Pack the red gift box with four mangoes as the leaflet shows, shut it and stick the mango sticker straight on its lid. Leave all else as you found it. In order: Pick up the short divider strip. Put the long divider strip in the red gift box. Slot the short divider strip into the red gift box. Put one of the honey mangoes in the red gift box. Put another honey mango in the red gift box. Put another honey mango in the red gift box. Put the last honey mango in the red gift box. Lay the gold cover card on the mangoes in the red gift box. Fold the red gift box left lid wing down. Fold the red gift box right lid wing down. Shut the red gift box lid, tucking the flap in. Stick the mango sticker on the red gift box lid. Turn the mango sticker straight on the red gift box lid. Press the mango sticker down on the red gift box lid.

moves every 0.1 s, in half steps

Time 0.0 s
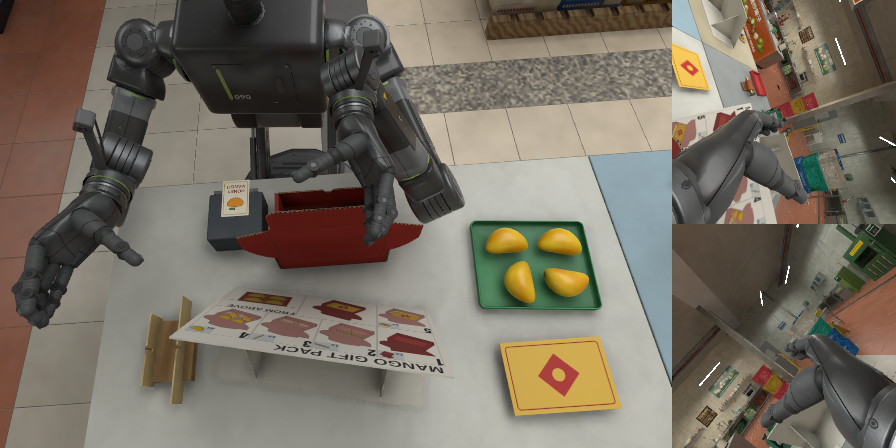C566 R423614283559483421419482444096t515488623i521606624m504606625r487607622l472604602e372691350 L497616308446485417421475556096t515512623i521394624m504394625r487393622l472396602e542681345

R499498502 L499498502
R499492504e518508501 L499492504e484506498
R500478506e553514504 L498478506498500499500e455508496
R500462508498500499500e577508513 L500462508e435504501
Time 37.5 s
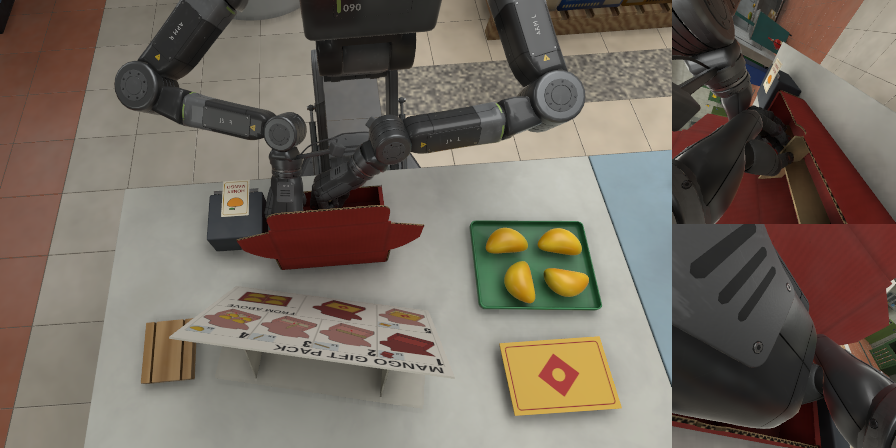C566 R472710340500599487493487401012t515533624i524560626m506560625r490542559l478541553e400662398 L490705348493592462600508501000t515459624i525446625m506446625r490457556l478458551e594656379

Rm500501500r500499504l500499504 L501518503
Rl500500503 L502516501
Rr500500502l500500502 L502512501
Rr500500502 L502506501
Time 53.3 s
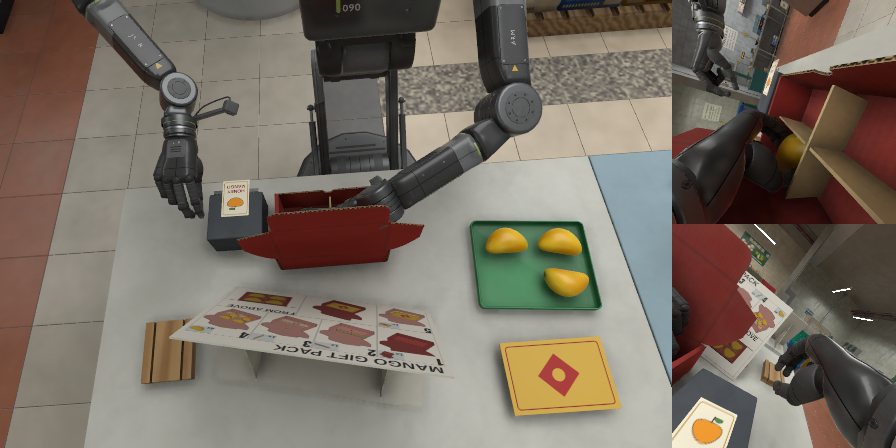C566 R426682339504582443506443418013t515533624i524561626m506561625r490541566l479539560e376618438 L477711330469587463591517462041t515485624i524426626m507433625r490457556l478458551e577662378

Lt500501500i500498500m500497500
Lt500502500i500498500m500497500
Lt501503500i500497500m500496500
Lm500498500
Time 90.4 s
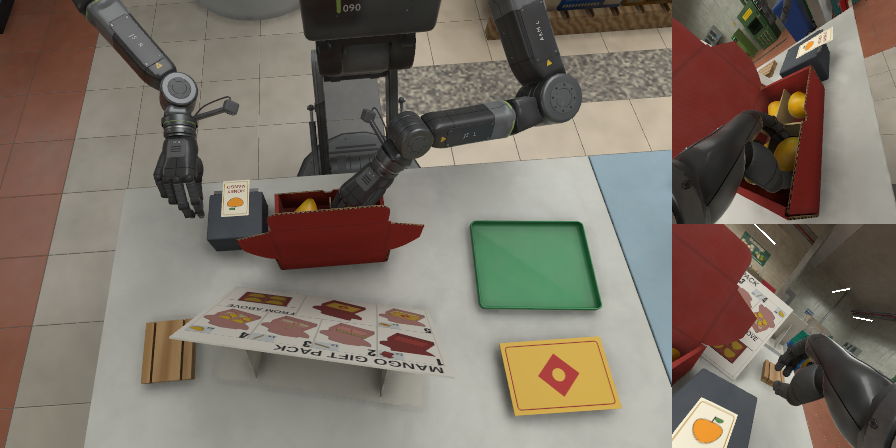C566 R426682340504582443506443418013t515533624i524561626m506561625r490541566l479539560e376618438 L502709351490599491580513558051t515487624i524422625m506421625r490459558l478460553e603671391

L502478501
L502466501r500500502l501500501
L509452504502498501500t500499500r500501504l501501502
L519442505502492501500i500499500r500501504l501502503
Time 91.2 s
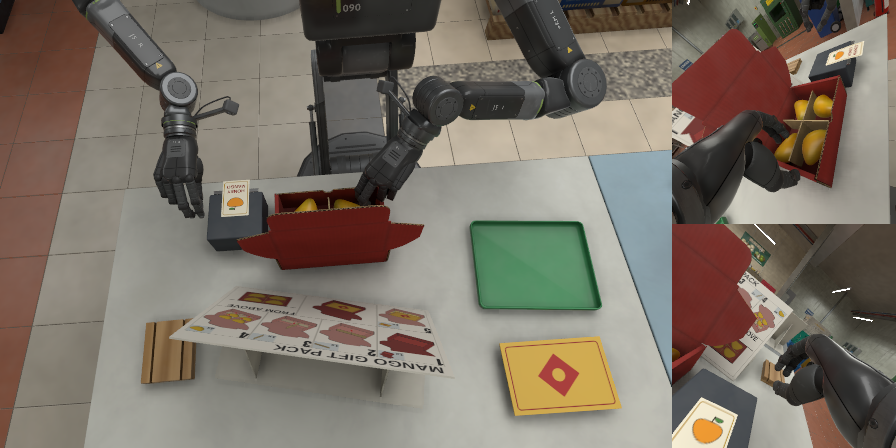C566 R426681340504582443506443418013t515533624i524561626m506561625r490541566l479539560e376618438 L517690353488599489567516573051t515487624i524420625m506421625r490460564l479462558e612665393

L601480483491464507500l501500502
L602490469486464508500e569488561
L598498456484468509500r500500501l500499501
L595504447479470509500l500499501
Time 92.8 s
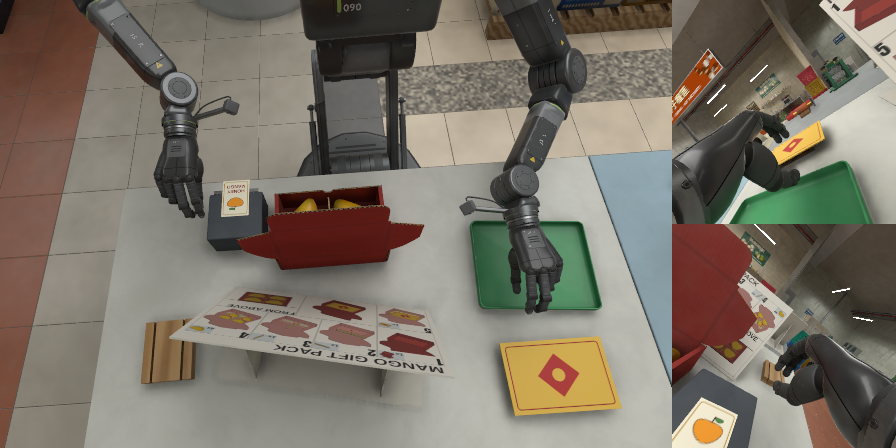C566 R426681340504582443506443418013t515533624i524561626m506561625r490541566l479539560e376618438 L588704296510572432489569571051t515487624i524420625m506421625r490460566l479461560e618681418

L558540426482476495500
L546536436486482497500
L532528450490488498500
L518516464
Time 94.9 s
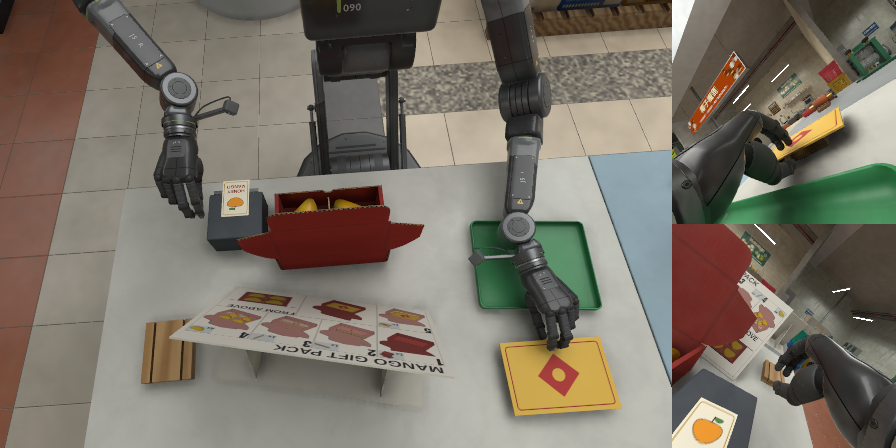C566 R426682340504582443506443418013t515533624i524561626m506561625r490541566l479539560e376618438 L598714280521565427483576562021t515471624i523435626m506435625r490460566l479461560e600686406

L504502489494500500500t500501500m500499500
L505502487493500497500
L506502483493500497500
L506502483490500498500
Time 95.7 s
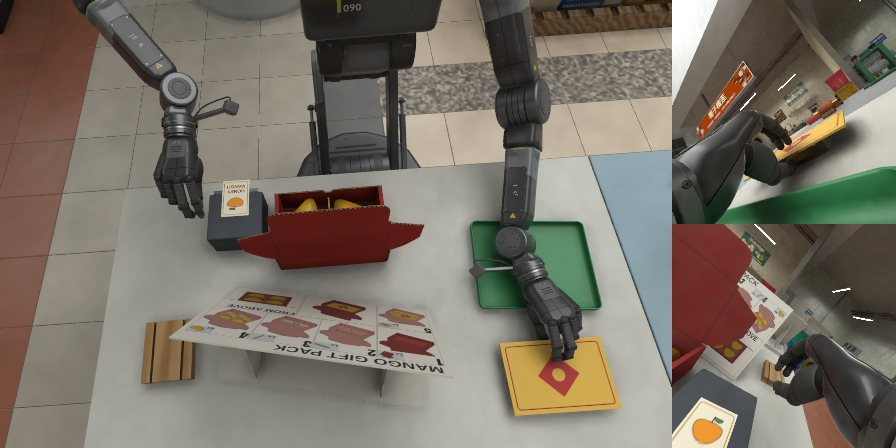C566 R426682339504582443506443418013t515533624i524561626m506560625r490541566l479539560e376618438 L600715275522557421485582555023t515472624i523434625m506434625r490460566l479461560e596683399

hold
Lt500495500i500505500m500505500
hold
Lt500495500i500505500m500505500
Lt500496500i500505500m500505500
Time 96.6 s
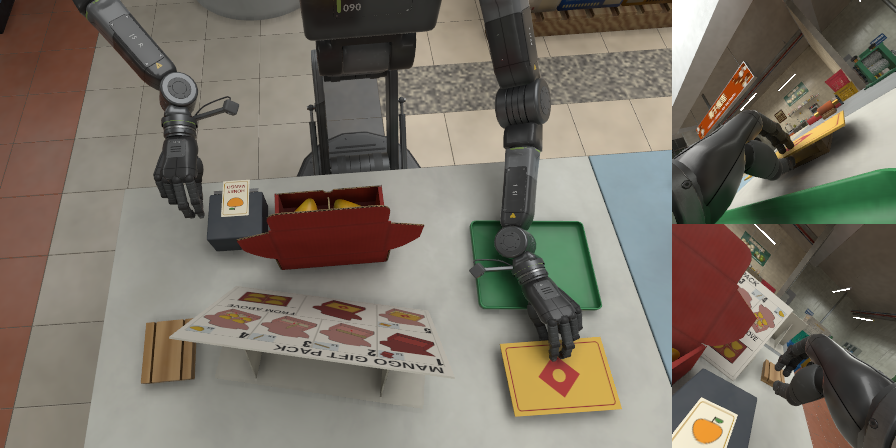C566 R426682340504582443506443418013t515533624i524561626m506561625r490541566l479539560e376618438 L600714275522557421485582555009t515466625i524442626m506442626r490460566l479461560e596683399

Lt501487495i499505497m499506496r500500497l501500497
Lt501487496i499507498m499508497r500500497
L502498501t501490497m499508497r500500497l501499497
L503494499m500509496r500500497
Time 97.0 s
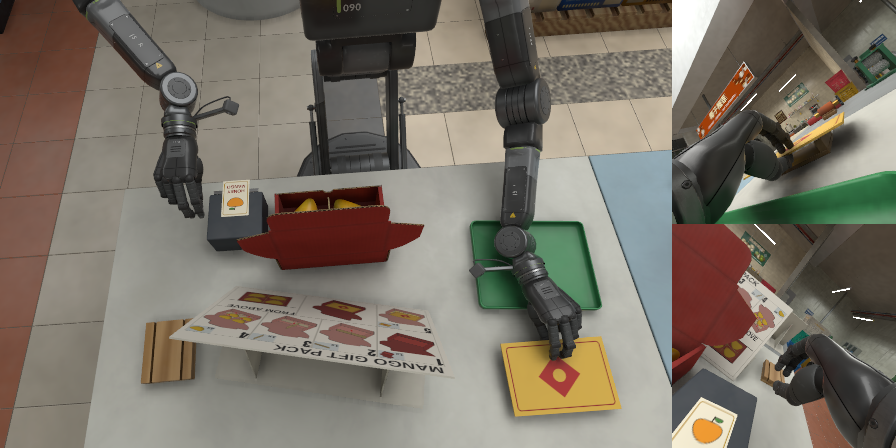C566 R426682340504582443506443418013t515533624i524561626m506561625r490541566l479539560e376618438 L600714275522557421485582555004t515462623i524443625m506441625r490460563l479461557e597683400

L503486497r500500497l500500498
L505474493r500500497l500500498
L505462491
L506454485m499506498r500499497l500499498
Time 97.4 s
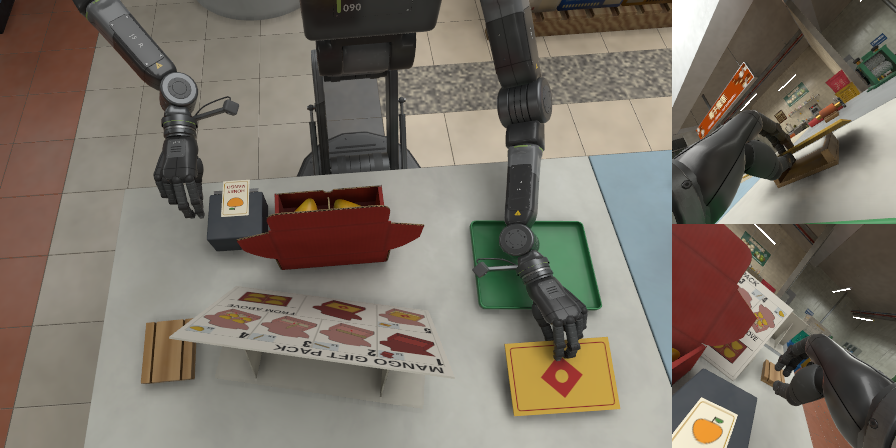C566 R426682340504582443506443418013t515533624i524561626m506561625r490541566l479539560e376618438 L600709273522557421485582555001t515461623i524445625m507445624r490460559l479460554e598682400

L506448483
L505444482
L500438489t500492497i499505498r499499498l500499498
L490432503
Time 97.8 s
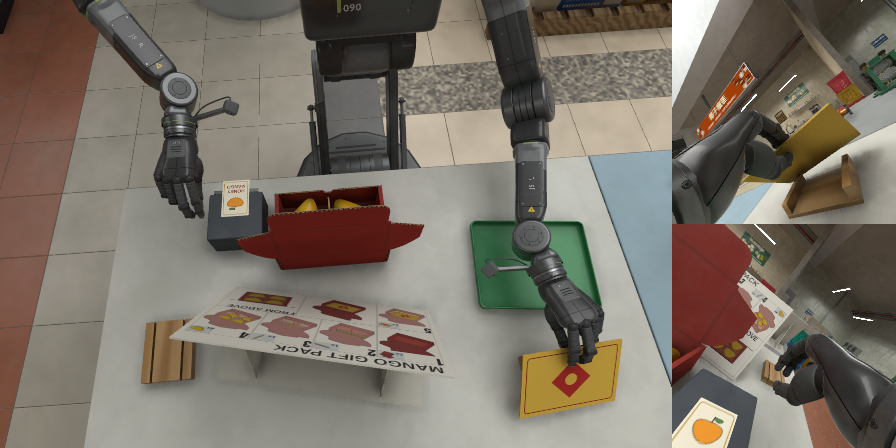C566 R426682339504582443506443418013t515533624i524561626m506560625r490541566l479539560e376618438 L601699270522557421485582555000t516460622i524446625m506446624r490459558l479459552e598681399

L478424517498500499500e522502515
L463420535496500499500t501493498r500498499e528502522
L450416547494500498500e527504523
L442416557494500498500e523506524
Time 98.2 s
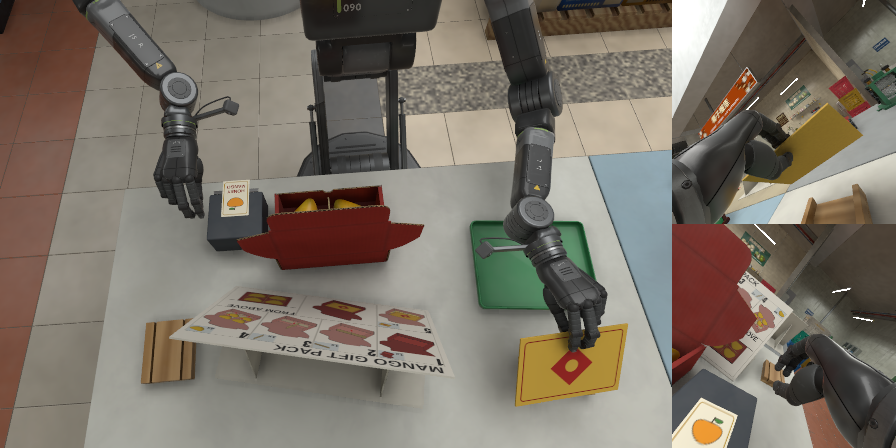C566 R426681339504582443506443418013t515533624i524561626m506561625r490541566l479539560e376618438 L593681276523555420486584553000t515460623i524446624m506446624r490457556l478458551e603681403

L441420565495500496500e519508522
L444420568493500495500e516506521
L444420573493502497500e513506518
L449422577493500497500e509504514
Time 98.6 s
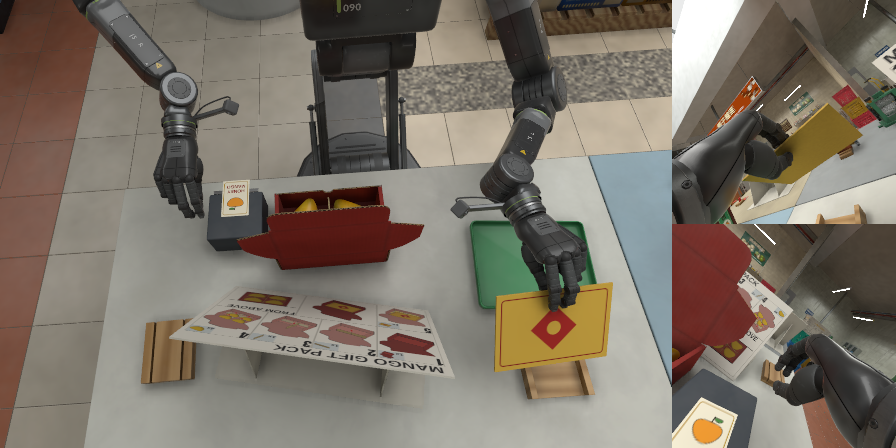C566 R426682340504582443506443418013t515533624i524561626m506560625r490541566l479539560e376618438 L581664290523551417488586549000t515459623i524446624m506446624r490457556l478458551e607683407

L449426583494500498500
L451428584495500496500
L450430586494500498500
L447434587493500497500e484508496
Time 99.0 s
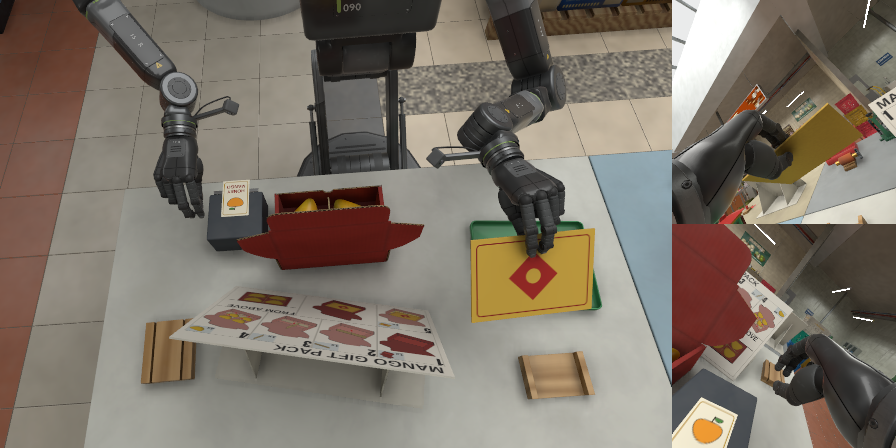C566 R426681340504582443506443418013t515533624i524561626m506561625r490541566l479539560e376618438 L569648308524547415490588546000t515459623i524446624m506446624r490457556l478458551e607684409

L445440588494500498500e476508491
L443444587494500498500e463508484
L437448585494500498500e448510478
L431454585494498498500t500493498i499506498m500505497e435512475
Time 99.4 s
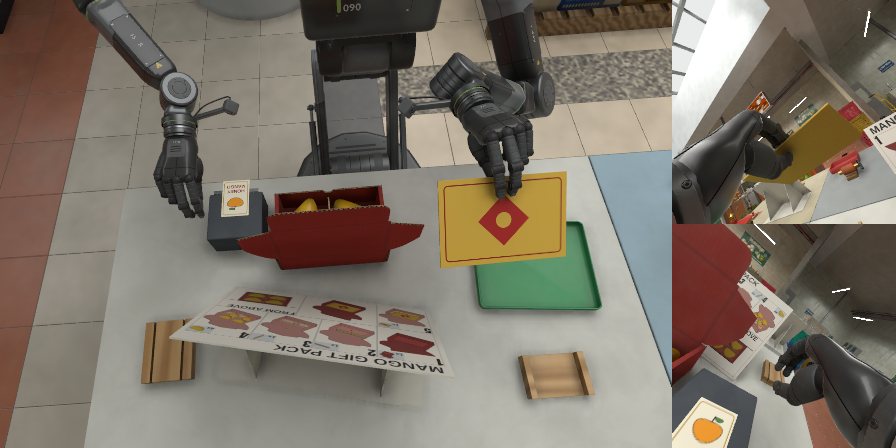C566 R426682340504582443506443418013t515533624i524561626m506561625r490541566l479539560e376618438 L558638324524544413492590543000t515459623i524446624m506446624r490457556l478458551e600686406

L425460585494498498500e422512474
L419470582494500498500e412514477
L415486577494500498500e407516486
L410500573493498497500e407516496
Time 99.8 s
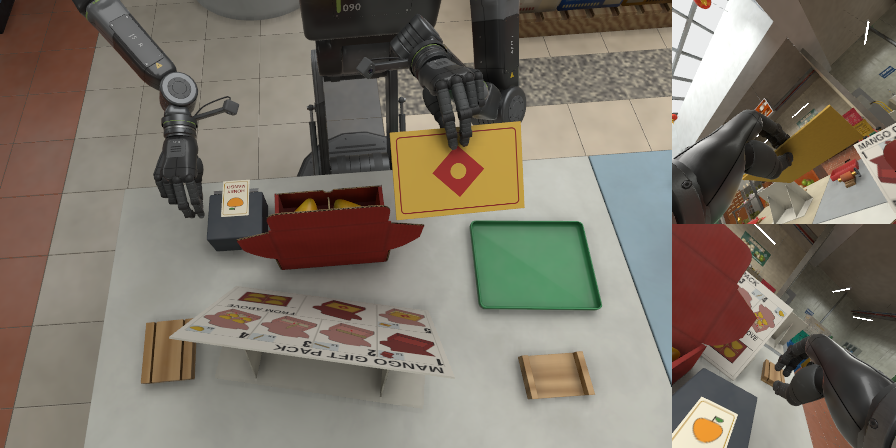C566 R426682340504582443506443418013t515533624i524561626m506560625r490541566l479539560e376618438 L539631344525539412495592539000t515460623i524446625m506446624r490457556l478458551e583689402

L408516566493498497500e415516510
L406534556494500498500e426518521
L407552546494500498500e440520528
L413566537494500498500e455518528
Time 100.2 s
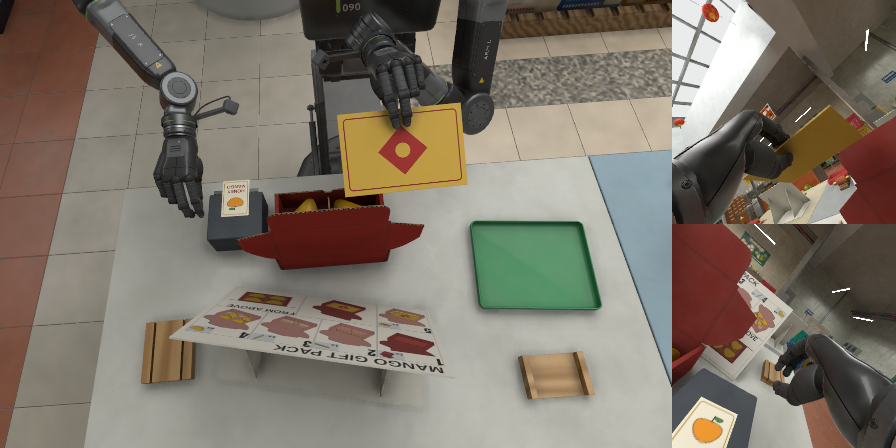C566 R426681340504582443506443418013t515533624i524561626m506561625r490541566l479539560e376618438 L519638356527535410497593535000t515460623i524446625m506446624r490457556l478458551e568693406

L419578527494500498500e474504507
L424590518496500499500e479500505
L432596510496500499500e478508517
L438602506496502499500e474520539
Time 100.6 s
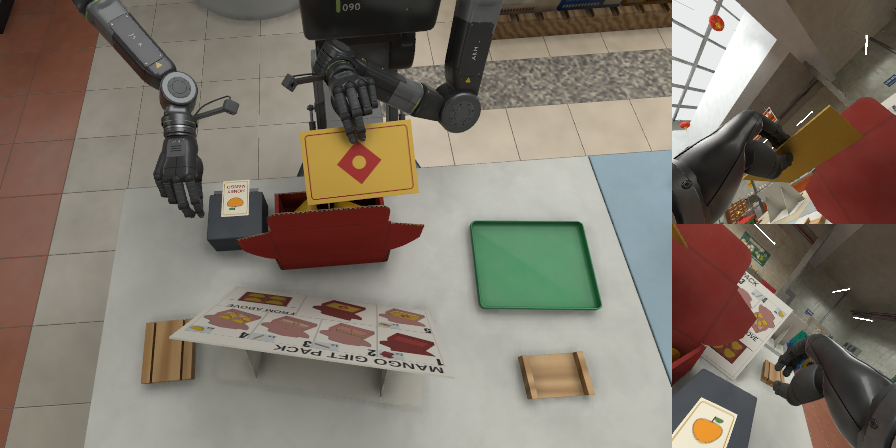C566 R426681340504582443506443418013t515533624i524561626m506561625r490541566l479539560e376618438 L504653360527531409498595532000t515460623i524446625m506446624r490457556l478458551e563695409

L442602501497502497500
L448600497
L461586489498500499500
L472572485
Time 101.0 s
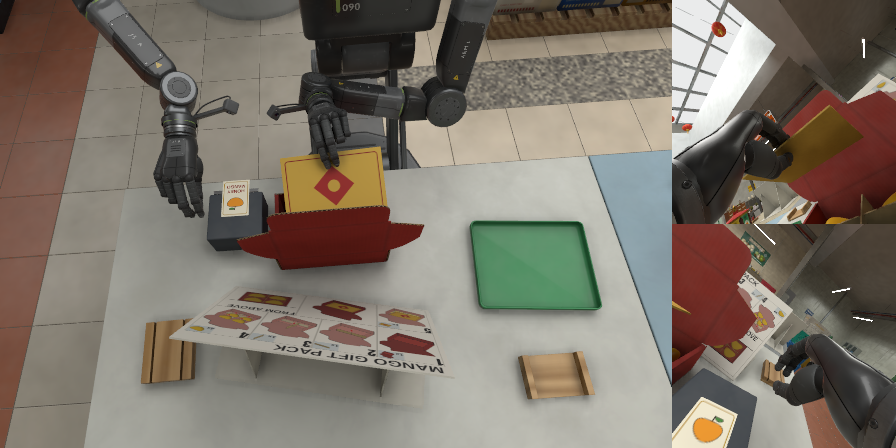C566 R426681340504582443506443418013t515533624i524561626m506561625r490541566l479539560e376618438 L491676360528528408500596529000t515460623i524446625m506446624r490457556l478458551e557698415

L483552483
L493532484
L502516490
hold
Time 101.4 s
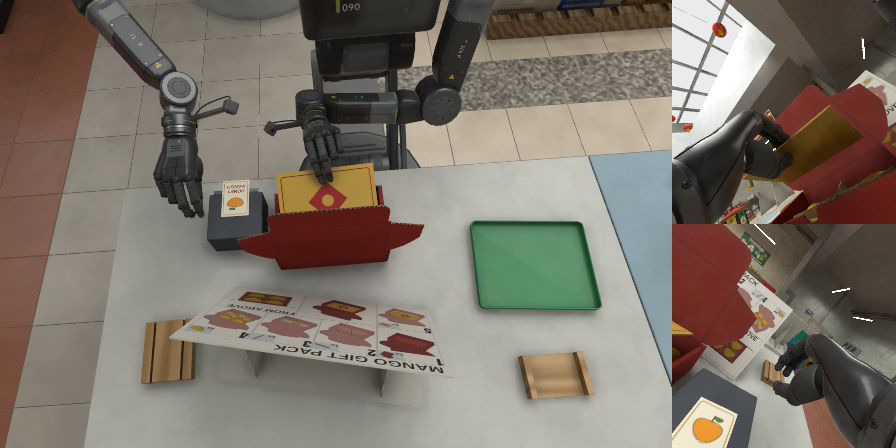C566 R426681340504582443506443418013t515533624i524561626m506561625r490541566l479539560e376618438 L489684357527528408500596529000t515460623i524446625m506446624r490457556l478458551e555698417

hold
hold
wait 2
L501500496
hold
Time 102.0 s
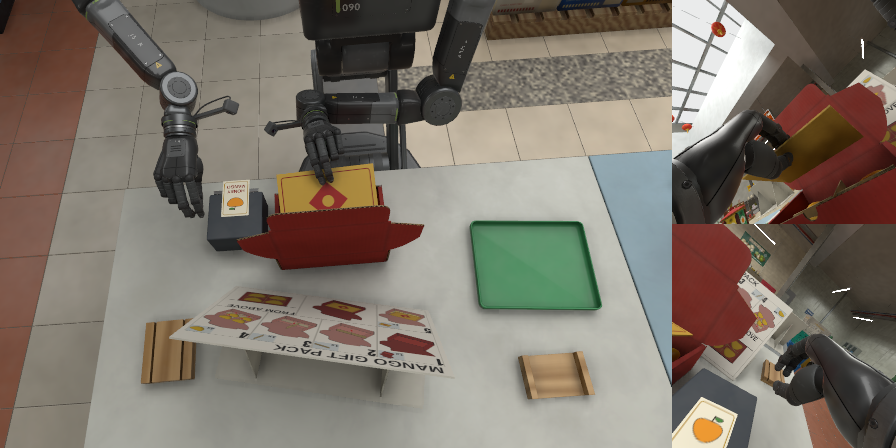C566 R426681340504582443506443418013t515533624i524561626m506560625r490541566l479539560e376618438 L489685357527528408500596529000t515460623i524446625m506446624r490457556l478458551e555698417

hold
L503498499
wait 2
L504502495
L503506493500502500500
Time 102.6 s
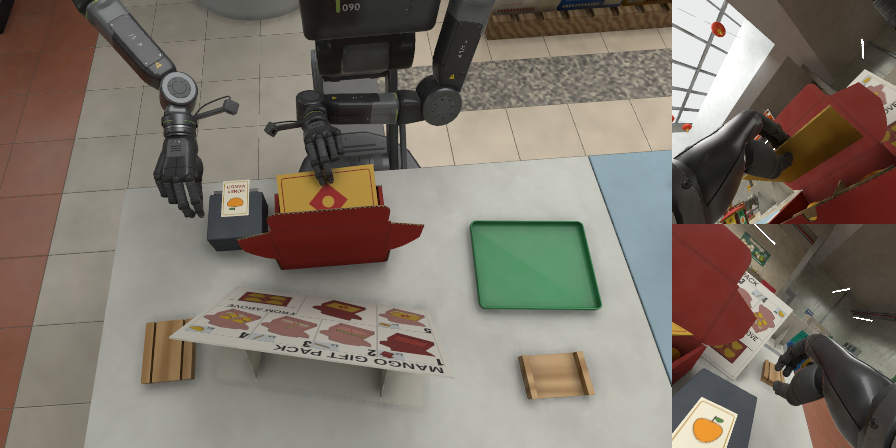C566 R426681340504582443506443418013t515533624i524561626m506561625r490541566l479539560e376618438 L489685356527528408500596529000t515460623i524446625m506446624r490457556l478458551e555698416

L505510487499504502500
L505516482500504504500
L505522481
L503526480501502503500t499492497i498506497m500505498e501496492
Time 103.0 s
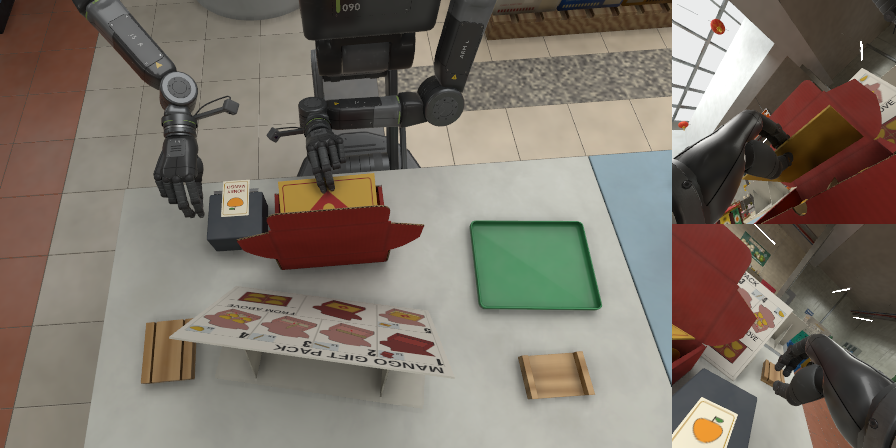C566 R426681340504582443506443418013t515533624i524561626m506561625r490541566l479539560e376618438 L489688353525529407499596529000t515460623i524446625m506446624r490457556l478458551e557698416

L503526482
L504524484
L504520489
L503518493
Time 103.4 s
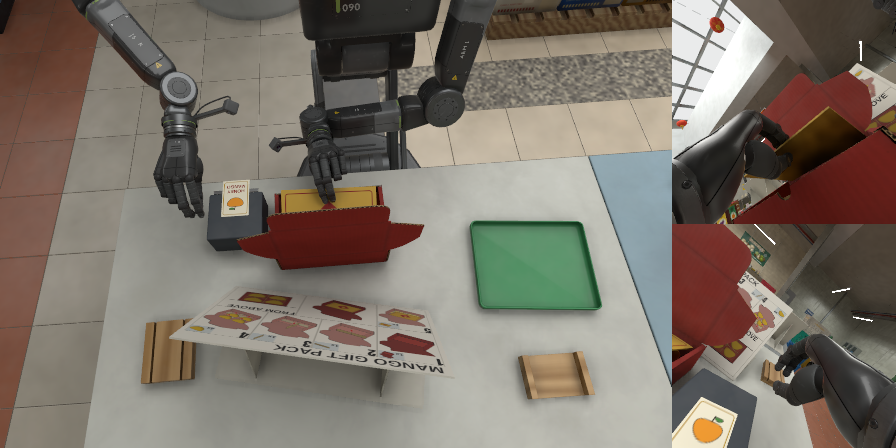C566 R426681340504582443506443418013t515533624i524561626m506561625r490541566l479539560e376618438 L490694350524529407498596530000t514460623i523447624m507446624r490457556l478458551e557697415

L501512496
L501506498
hold
hold
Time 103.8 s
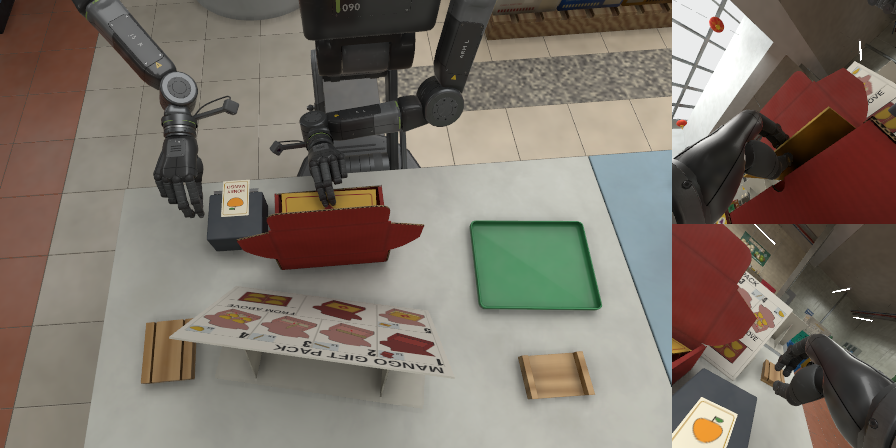C566 R426681340504582443506443418013t515533624i524561626m506561625r490541566l479539560e376618438 L490696350524529407498595530000t514460623i523447624m507446624r490457556l478458551e556697415

hold
Lt501492497i499505498
hold
L503500499499498502500
L501500498499496502500
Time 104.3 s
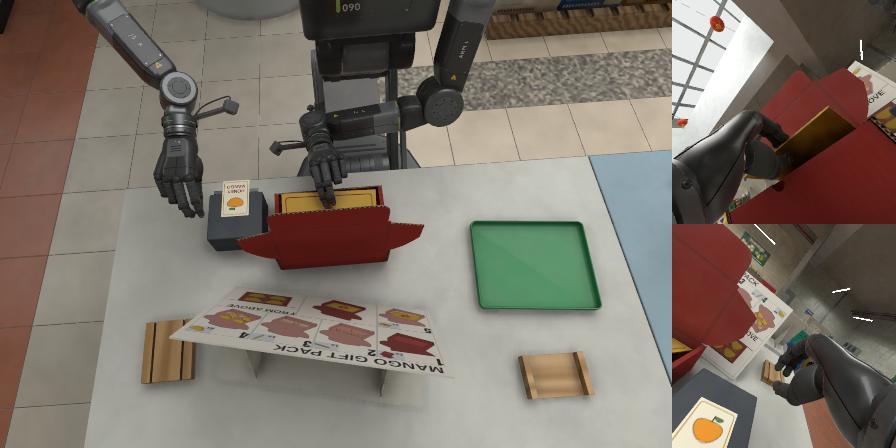C566 R426681340504582443506443418013t515533624i524561626m506561625r490541566l479539560e376618438 L490696350525529408497596529000t515460623i523447624m507446624r490457556l478458551e556697415

L501498498499496502500e488494493
L503498499497496501500e490492488
L503498499497496501500e490492488
L503500499499496502500e489492489
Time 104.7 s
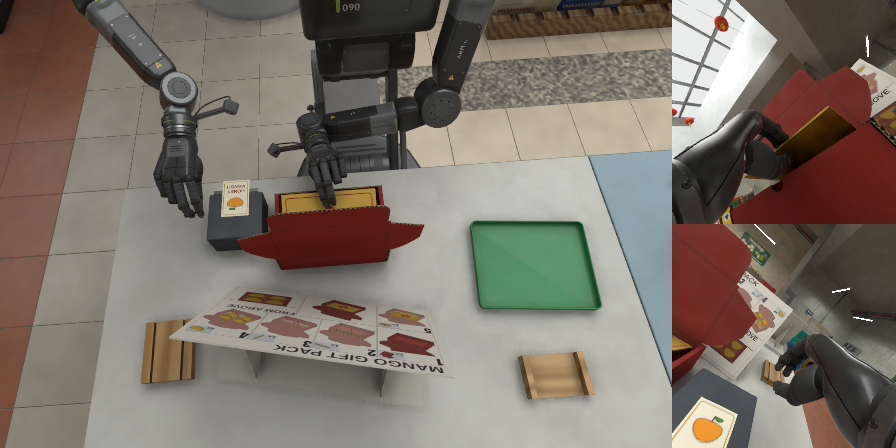C566 R426681340504582443506443418013t515533624i524561626m506560625r490541566l479539560e376618438 L490696350527528408496596528000t515460623i523447624m507446624r490457556l478458551e554696414

L500498500
hold
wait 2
Lt500496499i500503499m499503499
Lt500499500i500501500m500501500
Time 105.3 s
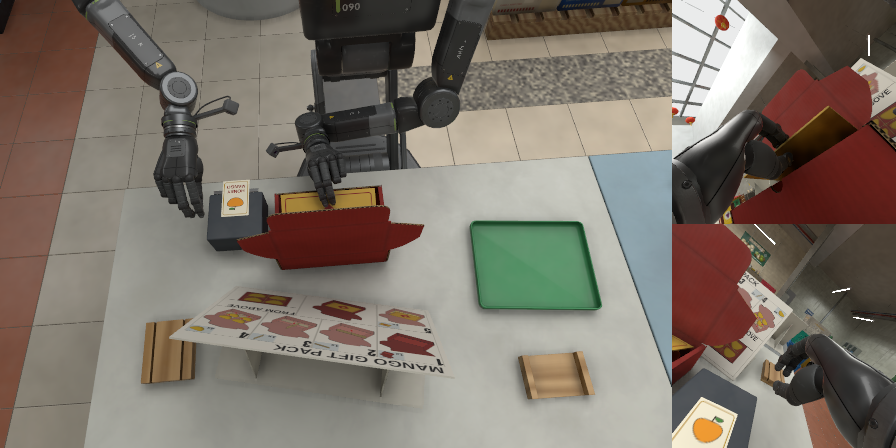C566 R426681340504582443506443418013t515533624i524561626m506561625r490541566l479539560e376618438 L490696350527528408495596528000t515460623i523447624m507446625r490457556l478458551e554695413

Lt500501500i500499500m500499500
Lt500501500i500498500m500498500
Lt500502500i500497500m500498500
Lt500503500i500497500m500497500
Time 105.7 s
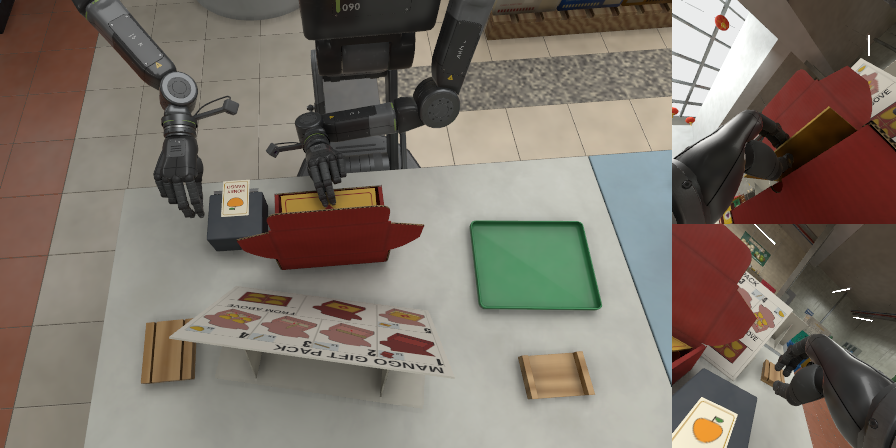C566 R426681340504582443506443418013t515533624i524561626m506561625r490541566l479539560e376618438 L490696350527528408495596528003t514462623i523444624m506444625r490457556l478458551e554695413

Li500497500
hold
hold
hold
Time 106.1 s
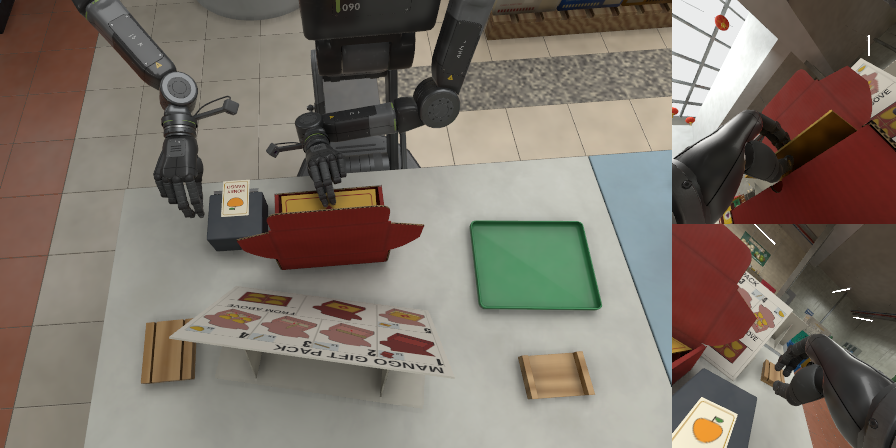C566 R426681340504582443506443418013t515533624i524561626m506560625r490541566l479539560e376618438 L490696350527528408495596528008t514465623i523442624m507441625r490457556l478458551e554695413

L502498505
L501496513
L502492529
L503488542
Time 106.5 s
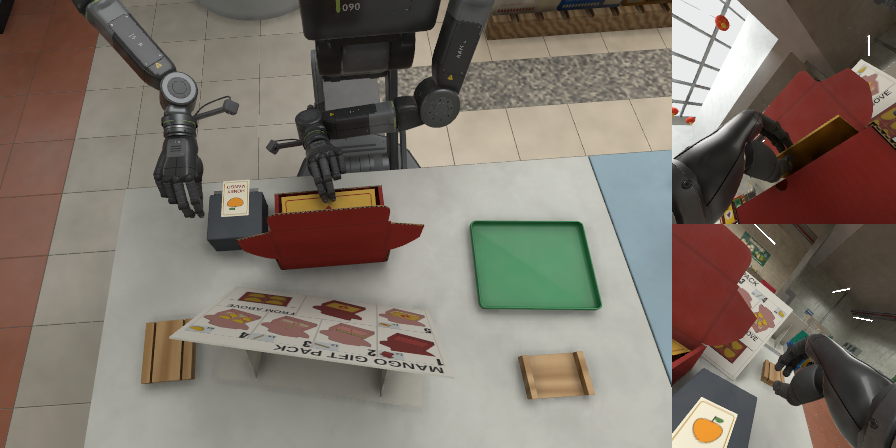C566 R426681340504582443506443418013t515533624i524561626m506561625r490541566l479539560e376618438 L490695352527528408495596528008t515465623i523441624m507441625r490457556l478458551e554696414

L515486544502500501500
L532484534506502502500e533518526
L554482510507504503500t500501500i500499500m500497500r500502504l500501503e558518522
L577482483509506504500t500503501i500498501e580510503
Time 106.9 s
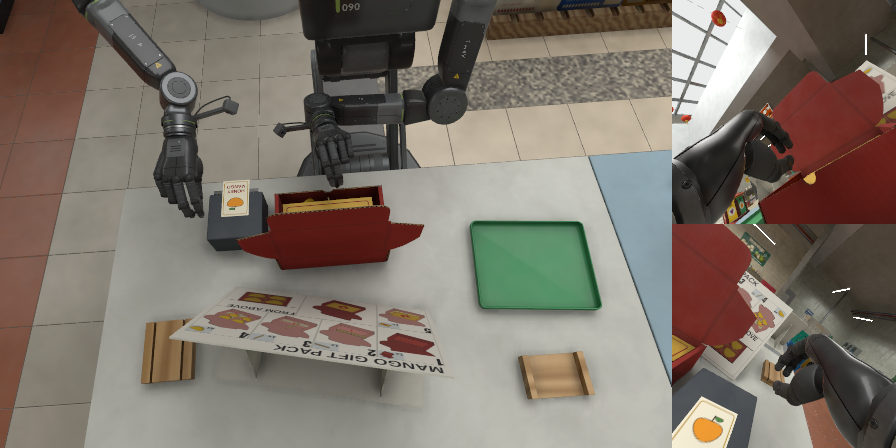C566 R426681340504582443506443418013t515533624i524561626m506561625r490541566l479539560e376618438 L495692360525532409495595532009t515465623i523441624m507441625r490457556l478459551e562699419

L592482460509508504500i500497501m500497500r500502507l501502506e596496485
L598482450512508502500t501503501e603486482
L602480447512508502500l500500503e605478484
L602482447514508503500r500500502l500500502e605472489
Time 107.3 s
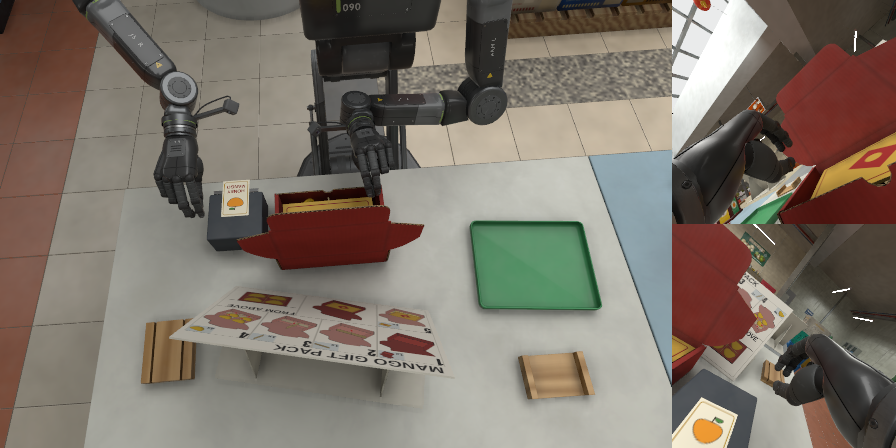C566 R426681340504582443506443418013t515533624i524561626m506561625r490541566l479539560e376618438 L515688351519540410495592540015t515468624i523438625m507438625r490459563l479461557e584697416

L602480447513508505500r500500502l500500502e604466491
L602480447511508504500r500500502e603458494
L604482448512508502500r500500502e603450499
L602482447514508503500e599442504
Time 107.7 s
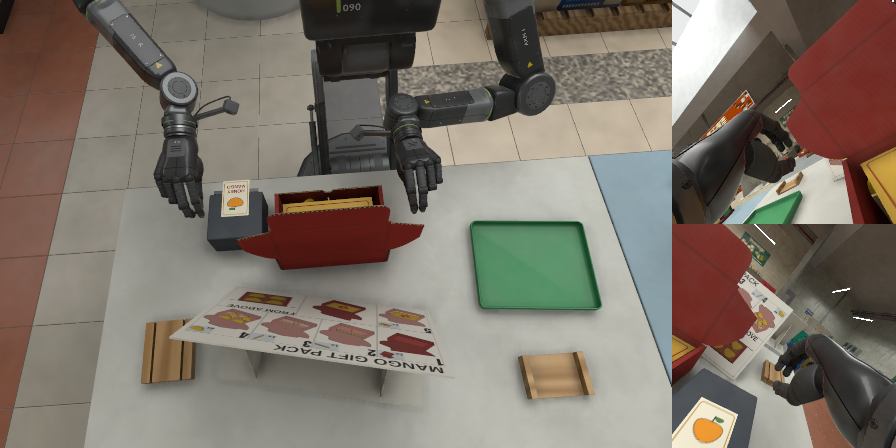C566 R426681340504582443506443418013t515533624i524561626m506561625r490541566l479539560e376618438 L536685340513549414495587549015t515468624i523438625m507438625r490460565l478461559e606688415

L596482451513508505500e590440507
L585484458509506504500e576442508
L569488466507506503500
L548490476506504502500
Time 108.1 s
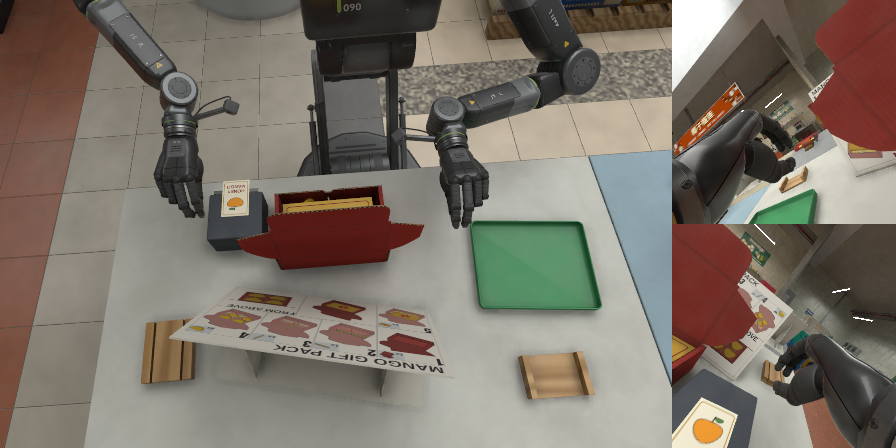C566 R426681340504582443506443418013t515533624i524561626m506561625r490541566l479539560e376618438 L554682331507556417496583556015t515468624i523438625m507438625r490460566l478461559e623676417

L527494487504502501500
L511498494
hold
hold
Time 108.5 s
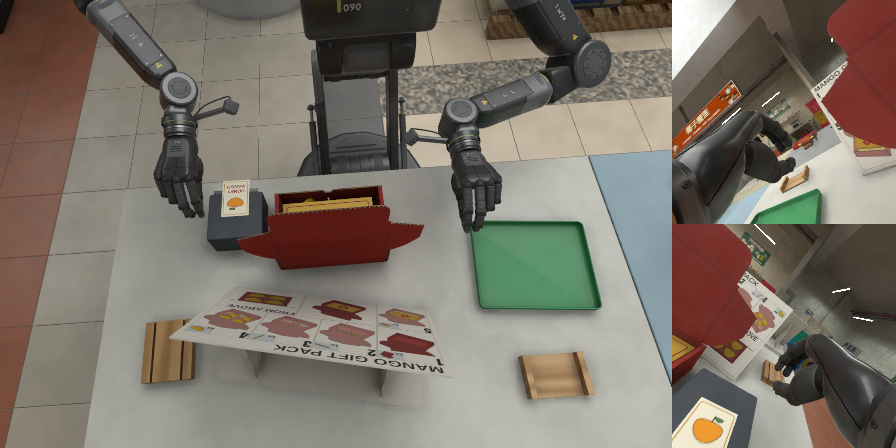C566 R426681340504582443506443418013t515533624i524561626m506561625r490541566l479539560e376618438 L557682329506557418496582557015t515468624i523438625m507438625r490460566l478461559e625674417

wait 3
L502500501
hold
L502500501
hold
hold
B496500500
B486500499
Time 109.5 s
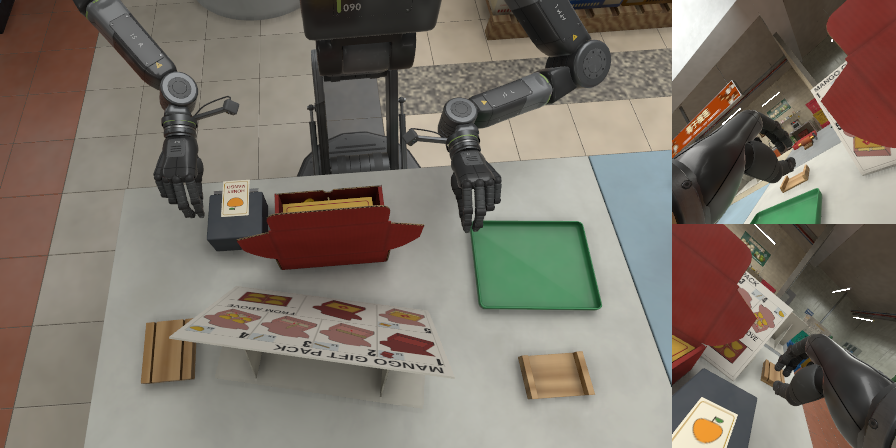C566 R426681340504582443506443418013t515533624i524561626m506561625r490541566l479539560e376618439 L557682329506557418496582557015t515468624i523438625m507438625r490460566l478461559e625674418

B472500499
B459500498
B452500498
B451500497
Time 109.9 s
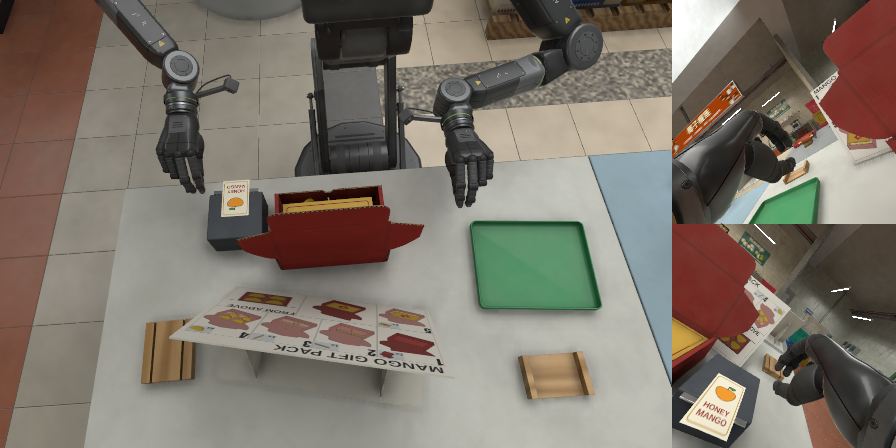C566 R424681357504582443505443418013t515533624i524561626m506561625r490541566l479539560e375618456 L555682346505557418496582557015t515468624i523438625m507438625r490460566l478461559e624674434

B456500498
B466500498
B481500499
hold
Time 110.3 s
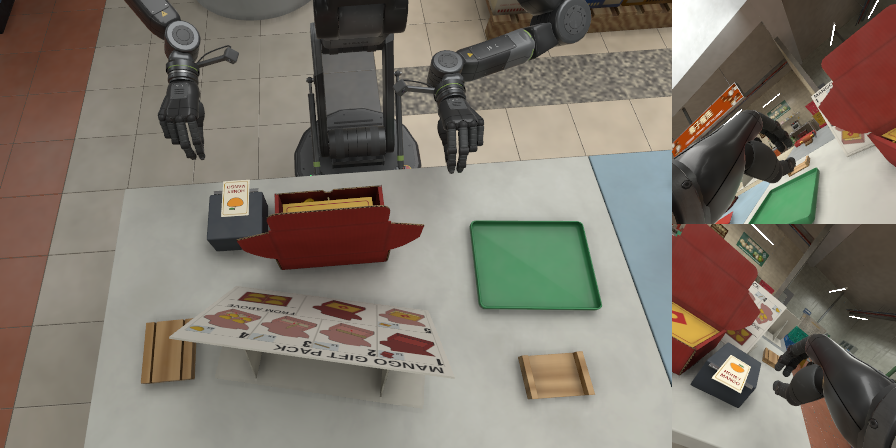C566 R422681373503582442505442419013t515533624i524561626m506560625r490541566l479539560e374619471 L553681362505557418497582557015t515468624i523438625m507438625r490460566l478461559e623674448

hold
hold
hold
hold
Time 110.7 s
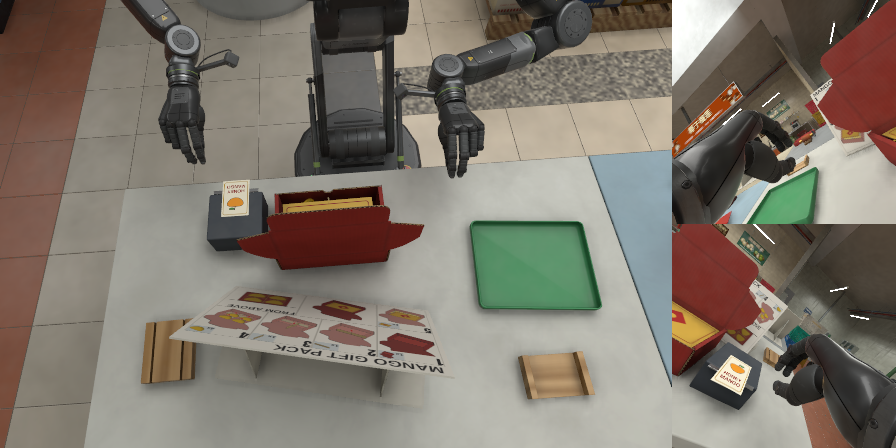C566 R423682371503582443505443418013t515533624i524561626m506560625r490541566l479539560e374618471 L554682359505557418497582557015t515468624i523438625m507438625r490460566l478461559e623674447

hold
hold
hold
hold
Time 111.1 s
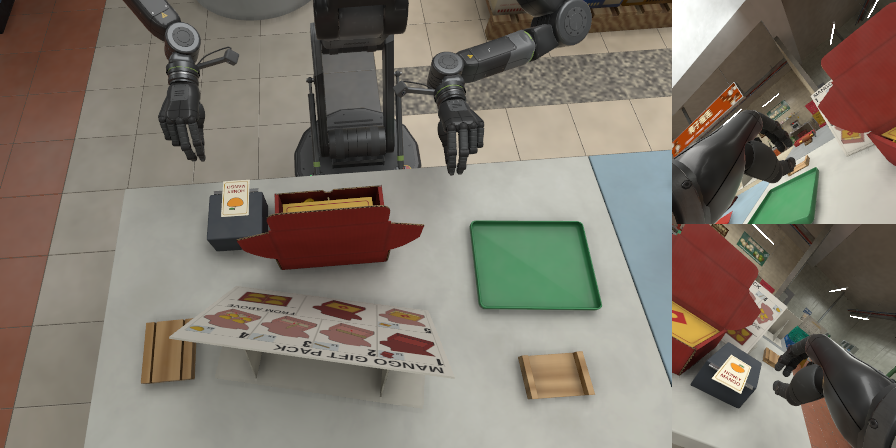C566 R422681372503582443505443418013t515533624i524561626m506560625r490541566l479539560e374618471 L554682360505557418497582557015t515468624i523438625m507438625r490460566l478461559e623674448

hold
R503496491500500496500t500498500i499501500m500502500 L500498494502500507500t500503500i500497500m500498500
R508492479502502488500t500492500i499507500m500508500 L499498487503500514500t500507500i500492500m500493500
R510490461504504478500t500491500i500508500m500508500 L496498475504500523500
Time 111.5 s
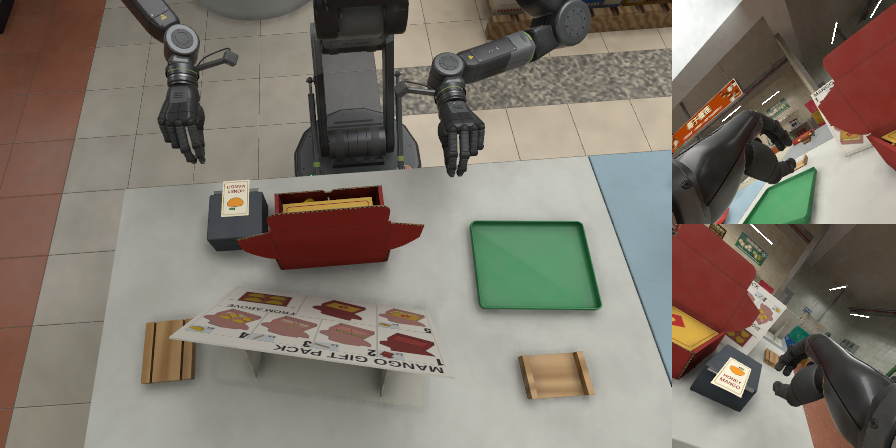C566 R423681371505582443503443418015t515532624i524562626m506562625r490541566l479539560e374619470 L553682359503558419494581558018t515470624i523437625m507437625r490460566l478461559e622674447

R514488445503506469500m500506500 L494500464506500530500
R517486432504508461500 L493498455508500541500
R517486425503508456500 L493498450510502548500t500501500e485504484
R518486423505508453500 L494496453509500550500e485502482
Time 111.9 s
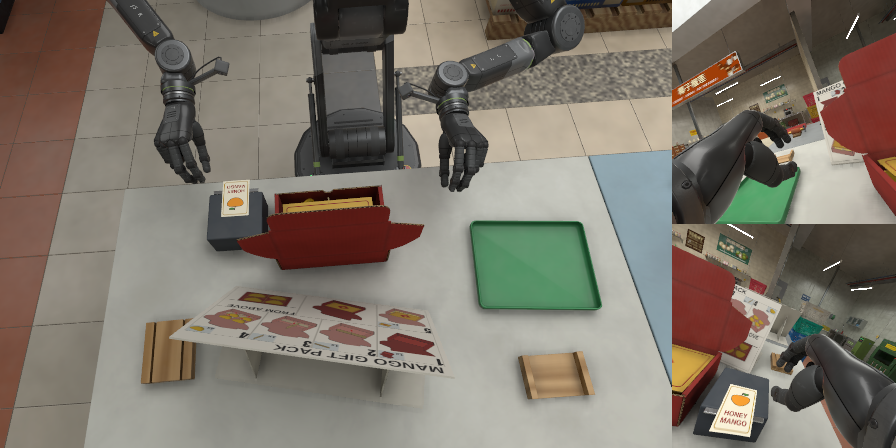C566 R426679359523580445486447417030t515524624i524569626m506569625r490541566l479539560e374628463 L551682352488561421474575562029t515475624i523430625m507431625r490460566l478461559e619676444

R517490425503510452500 L496494454509500550500
R516492427503510452500 L495494456509498550500
R515496431503510452500 L496496458509498550500
R515496431503510452500 L498496461509498550500
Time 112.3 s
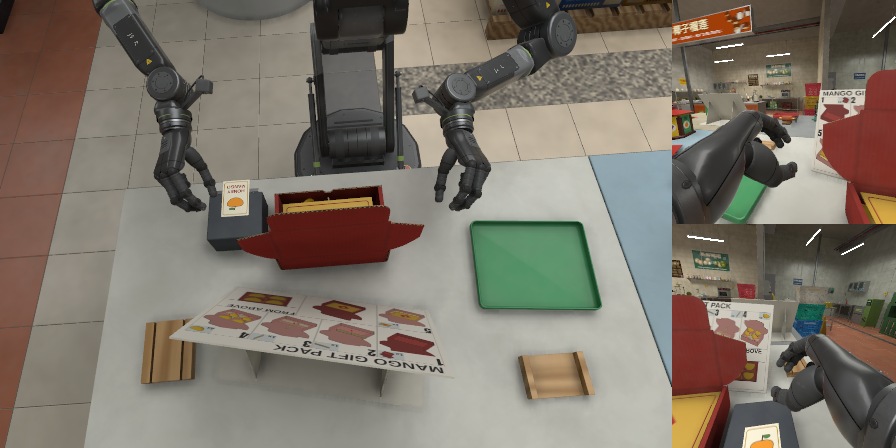C566 R431677341549568445461460417030t515524624i524569626m506569625r490541566l479539560e377638453 L549681341464556426447553566030t515476624i523430625m507431625r490460566l478461559e615678441

R514500433503510452500 L501496462506498551500e480510490
R514502439501510451500 L501496464506496551500e480510490
R515506444501510451500 L502496465507496550500e478512492
R514508450503512452500 L499496468507496550500e473514492
